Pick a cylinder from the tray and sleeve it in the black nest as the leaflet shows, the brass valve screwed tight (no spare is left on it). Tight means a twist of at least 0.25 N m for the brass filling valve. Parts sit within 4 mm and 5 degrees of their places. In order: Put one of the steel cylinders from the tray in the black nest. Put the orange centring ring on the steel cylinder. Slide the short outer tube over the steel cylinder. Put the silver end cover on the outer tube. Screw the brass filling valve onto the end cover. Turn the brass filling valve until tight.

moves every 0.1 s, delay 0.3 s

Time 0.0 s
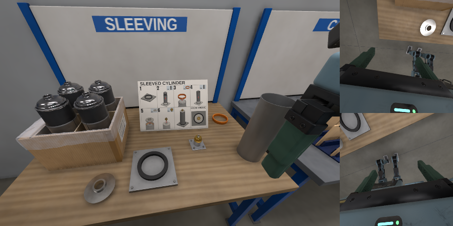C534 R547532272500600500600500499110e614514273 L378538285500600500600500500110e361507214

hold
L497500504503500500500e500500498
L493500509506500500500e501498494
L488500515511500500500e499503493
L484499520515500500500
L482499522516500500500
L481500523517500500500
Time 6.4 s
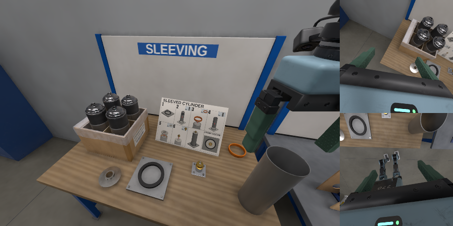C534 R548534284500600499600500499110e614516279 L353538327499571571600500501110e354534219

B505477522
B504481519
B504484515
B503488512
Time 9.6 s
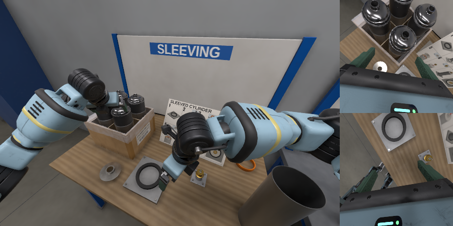C534 R505595308484598514565500576110e590542297 L436574370490582557599500517110e398568288

hold
L499501502
L495506510e499497501
L491512517
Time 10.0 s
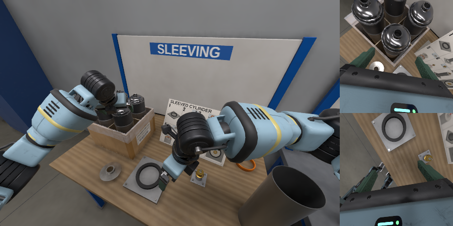C534 R505595308483598515565500576110e591542297 L440576372490582557598500517110e401568290

L491518519
L495521518500500500500
L498523516
L498523515
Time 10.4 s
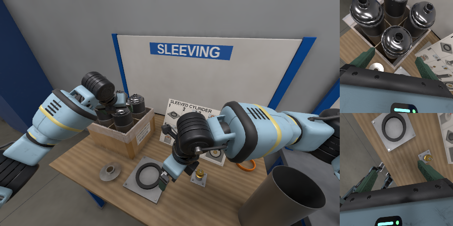C534 R505595308483598514565500576110e590542297 L438578376490582556598500518110e401567290

L497523516
L497522515
L499518512
L499513508
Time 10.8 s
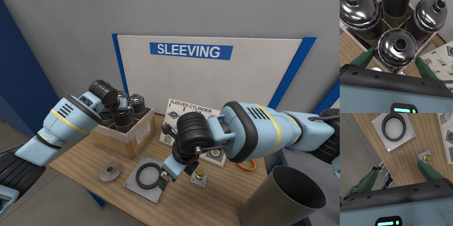C534 R505595308483598515565500576110e590542297 L436588383490582556598500518110e404570290

L499506504
L499502501
hold
L500500500500500500460
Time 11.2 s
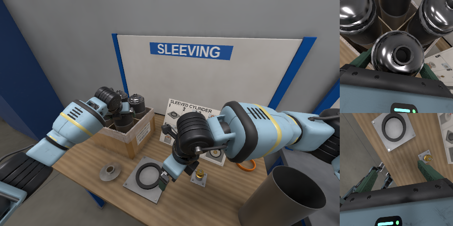C534 R505595308483598515565500576110e590542297 L435596388490582556598500518110e407572291

L500500500500500500460
L500500500500500500460
L500500500500500500490
L500500500500500500490
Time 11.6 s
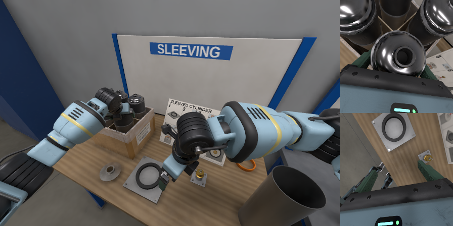C534 R505595308483598515565500576110e591542297 L435596389490582556598500518098e407572291

L500500500500500500490
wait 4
L500488500
L499474500
L500455501
L502445500
L502441498e501471508
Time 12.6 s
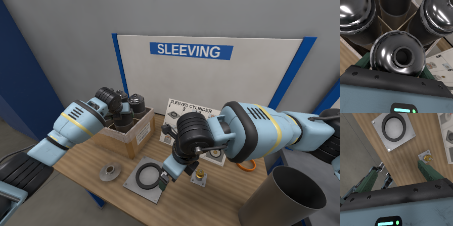C534 R505595308484598514565500576110e591542297 L435595388490583555598500518096e408571291

L500443499e502470507
L499444500e504470506
L500448499e506471506
L501446499e508469506
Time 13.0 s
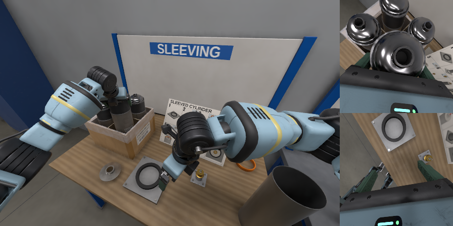C534 R505595308483598514565500576110e591542297 L435574388490583555598500517096e409562294

L501445499e509466504
L502445498502499500500e511466503
L503446495e511467501
L508453486501501500500e506476499
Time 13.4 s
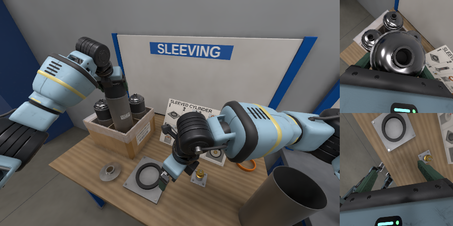C534 R505595308484598514565500576110e591542297 L435553388491583555598500517096e412548297

L514458476501502499500e499482497
L521471466501502499500
L524479460502502499500
L526490458501503498500e484505495
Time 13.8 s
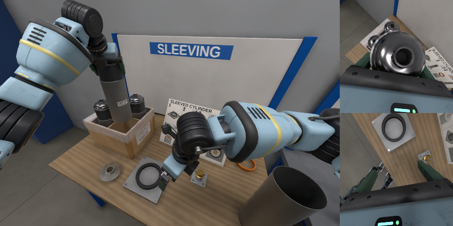C534 R505595308483598514565500576110e591542297 L437533385491583555599499517096e416535298

L526493458501503498500e479498492
L525498457501503499500e478492491
L525505458500503499500e478491490
L522516462500503499500e477494489
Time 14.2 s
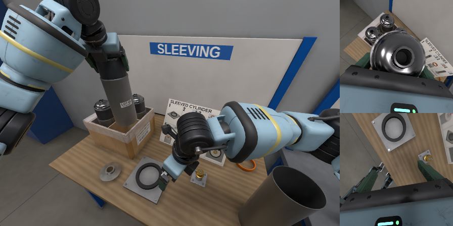C534 R505595308483598514565500576110e591542297 L447527369495582557599497513096e412535297

L520526467500503499500e476496488
L515535474500503498500e477498488
L512541479499503498500e481508491
L509542483500503499500e485519494
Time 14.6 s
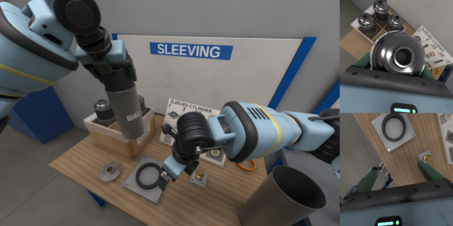C534 R505595308483598515565500576110e591542297 L458533352500582558600495508096e403533294

L508543485500503499500e489525496
L507543487500503498500e490525495
L508543487499503498500e492524495
L508542487499503499500e493523495
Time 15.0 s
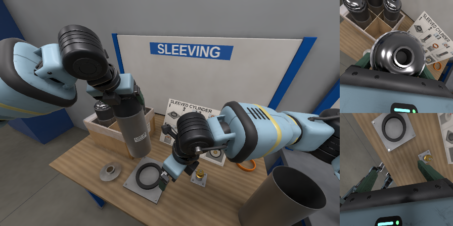C534 R505595308483598514565500576110e591542297 L463552344504582558600492503096e395537290

L508539487500503499500e494522495
L506532488500502499500e495518495
L504523491499501499500e496513496
L502510495500501499500e498506497
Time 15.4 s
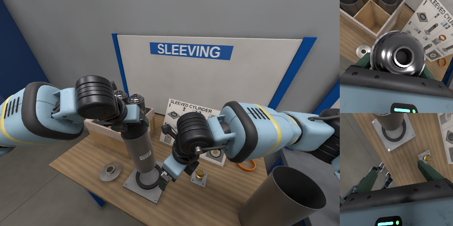C534 R505595308483598514565500576110e591542297 L466572340508582557600490499096e391548288

Le497502498
hold
L501496498
L501497499
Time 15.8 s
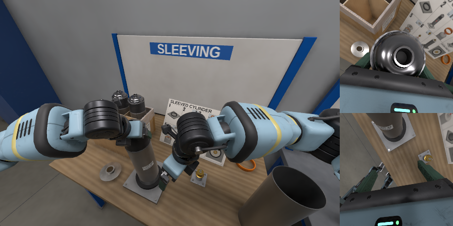C534 R505595308483598514565500576110e591542297 L468582337510582557599489497096e390555286

L501506502
L500516506500500499500
L500519505
L499514503
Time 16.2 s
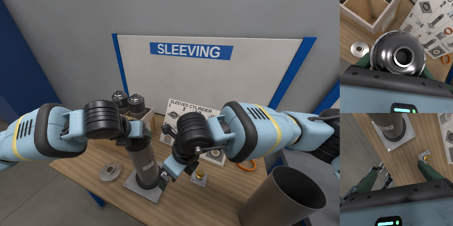C534 R505595308483598514565500576110e591542297 L468582338510582557599489497096e390555286

L497507500500501499500
L495501498
L499498498500500502500
L506496499501500504500e509495508
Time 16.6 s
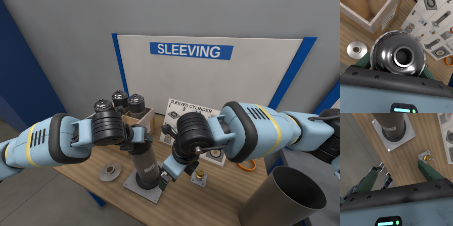C534 R505595308483598514565500576110e591542297 L468591340511582557599489497096e390560285

L510496499501500505500e512494510
L510497498501500505500e515496510
L508499498501500504500e512498508
L506502498e509501505
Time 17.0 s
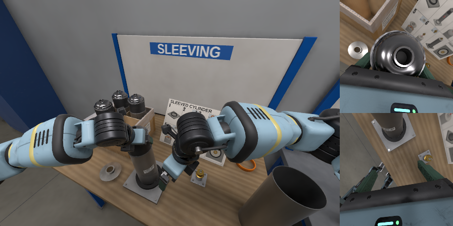C534 R505595308484598514565500576110e591542297 L468592340508582556600492497096e391560286

L505504498500500501500e507502503
L505503498500500501500e507501503
L504504498e504502502
Le501502500
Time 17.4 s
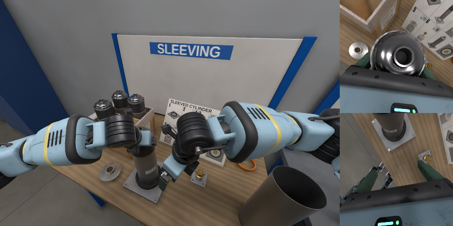C534 R505595308484598514565500576110e591542297 L472594340504582557600498497096e396560289

hold
hold
L500507500499500499514
hold
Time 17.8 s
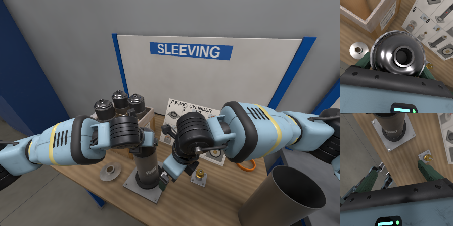C534 R505595308483598514565500576110e590542297 L473594340502582557600500497096e398560290

hold
hold
hold
hold
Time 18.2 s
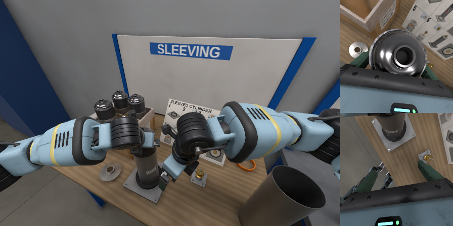C534 R505595308483598514565500576110e591542297 L473595340502582557600500497110e398560290

R508504512500503500500 L499492494
R517510526500507500500 L498482487
R525515537500511500500 L499472481
R531517543500514501500 L499470478e497483501
R536518545501515501500 L499470480e498482502
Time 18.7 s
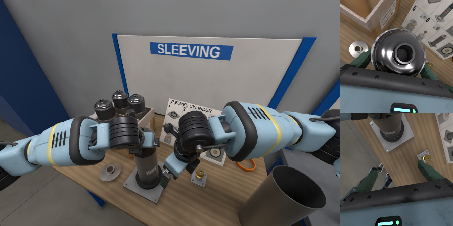C534 R508597311484598515568500574110e592543297 L473592338503582557600499497110e398560290

R540518542501514500500 L499477484
R545517538501515500500 L499487491
R550514532501515500500
R554511524501516500500
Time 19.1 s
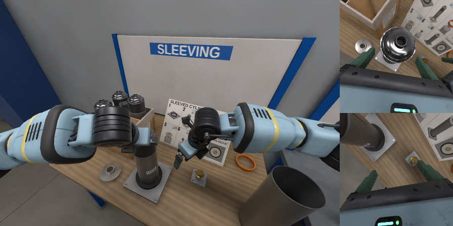C534 R522604329487597518581500559110e599547294 L472580330503582557600499497110e396553291

R558509519501517500500e528500481
R560508514501517500500e528499479
R560507511501516500500e527500478
R559507510500515500500e524501478
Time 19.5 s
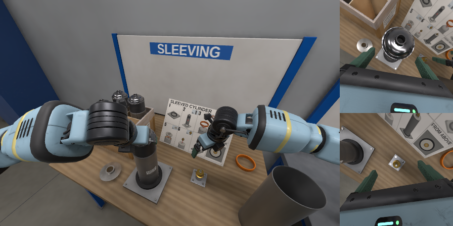C534 R544610342491597522593500538110e610550287 L472578328503583556600499497110e396552291

R559507510500515500500e521501479
R559507510501515500500e518502481
R561510510501516500500e516502482
R558512510501517500500
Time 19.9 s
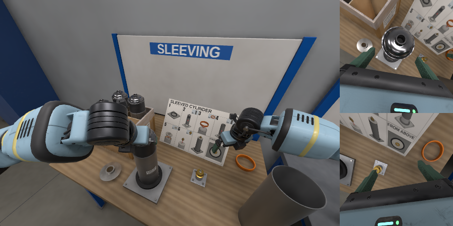C534 R570613347496597524599500515110e621550278 L472578328503582557600499497110e396552291

R555519509501519500500
R543534507501518500500
R527544504500515499500
R512543502500511499500 L500500500
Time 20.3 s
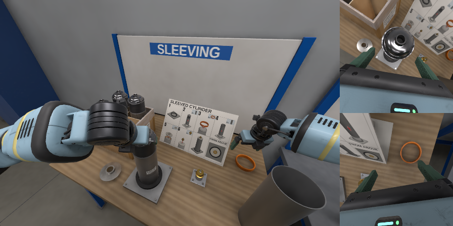C534 R596619351502597525599500490110e628551271 L472578328503582556600499497110e396552291

R503535501501508500500
R500520500501505500500
R499506499
hold
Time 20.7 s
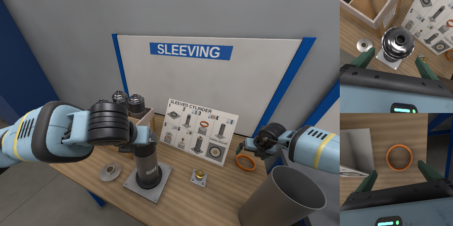C534 R607636352508597524595500469110e627558270 L472578328503583556600499497110e396552291

hold
R505513503
R509526506
R508533507
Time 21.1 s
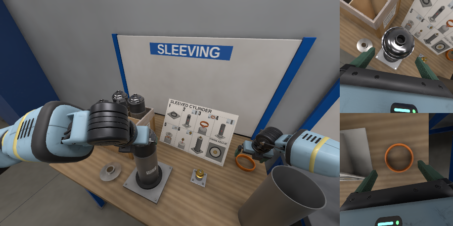C534 R607639352509597524594500466110e626560271 L472578328503582556600499497110e396552291

R506531508
R504524506500500499500
R502516504
R501508502
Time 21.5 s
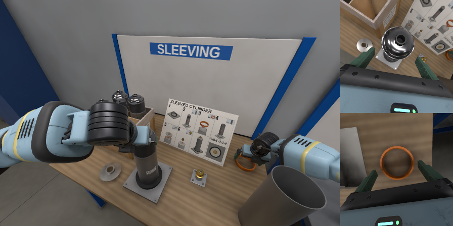C534 R610650354509597524594500466110e623565273 L472578328503583556600499497110e396552291

hold
hold
R500500500500500500460
R500500500500500500460
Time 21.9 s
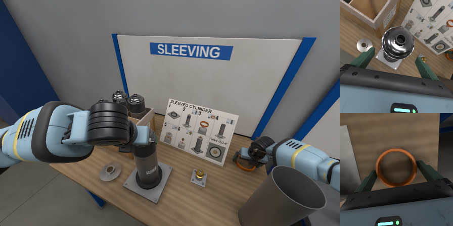C534 R611656356509597524594499466110e619569275 L472578328503583556600499497110e396552291

R499500500500500500460
R499500500500500500490
R500500500500500500490
R500500500500500500490
hold
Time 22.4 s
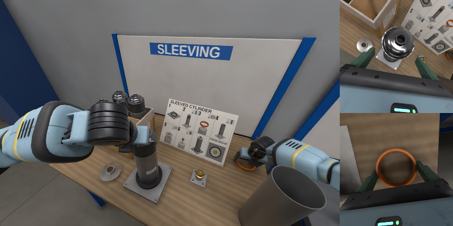C534 R611656356509597524594499466101e619569275 L472578328503583556600499497110e396552291

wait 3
R500486500
R500471500
R500458497e516476492
R498453494e517474491
R497448491
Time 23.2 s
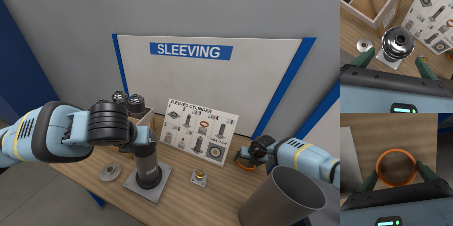C534 R611652356510597524594499466100e620568275 L472578328503583556600499497110e396552291

R496445489
R497443488
R497447488
R497455490
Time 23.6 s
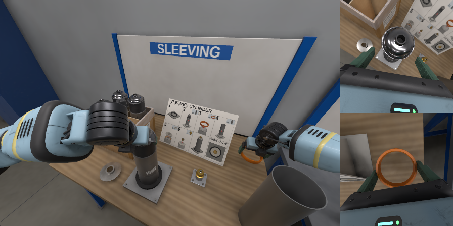C534 R609631353509597524594499466100e627557271 L472578328503583556600499497110e396552291

R497468493
R499482496
R499494499
hold
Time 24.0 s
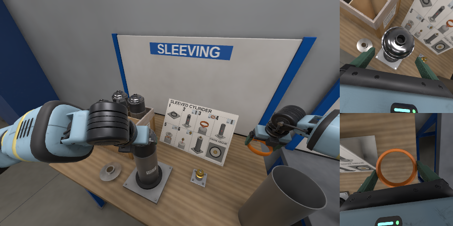C534 R608610348509597524594499466100e632549265 L472578328503583556600499497110e397552291

hold
R500499500 L500499500
R500492501501500500500e500498498 L501492500501500500500e504506498
R500480501502500500500e498494496 L501481500e508508495
R500472501e496488496 L500473499501500500500e509502491
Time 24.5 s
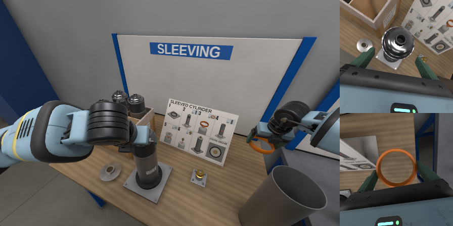C534 R608607348509597524594499466100e633547264 L472578328503583556600499497110e396552291

R500471500501500500500e494486496 L499471499501500500500e510498490
R500474500e493486497 L500474500e511497489
R499480500e491486497 L500480500e511498487
R500491499499500500500e489488498 L500490501499500500500e509501483
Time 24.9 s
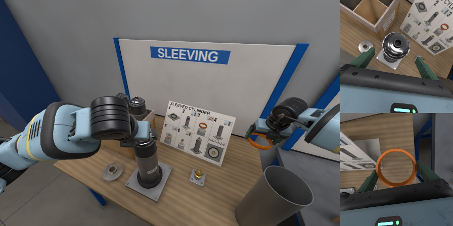C534 R608605353509596526594500466100e632553268 L472576333503581558600499497110e399561294

R500504498498500500500e491497499 L500503501498500500500e509510486
R500507499498500500500 L500507501e506512493
hold
hold
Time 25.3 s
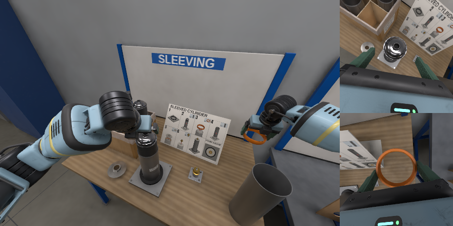C534 R608608362509596526594500466100e628557276 L472579342503582557600499496110e404571298

hold
hold
B500503500
L500499500 B501509500
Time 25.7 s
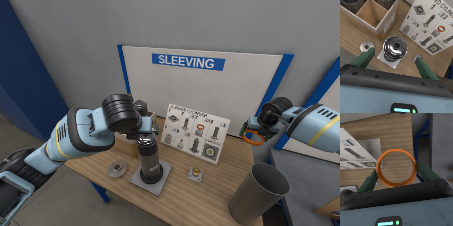C534 R608610362509597524594500467100e627558277 L472582343503583556600499497110e405574296

R499499500 B502515500
B503521501
B503526501
B504530501
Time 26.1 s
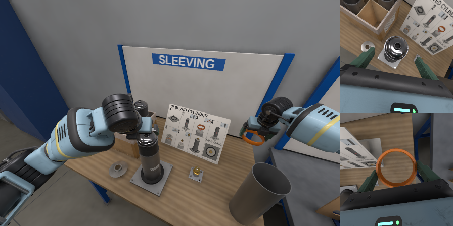C534 R607611362509597524594500467100e627558277 L472581343503582557600499497110e405574296

B504532501
B504534501
B504534501
B504534501
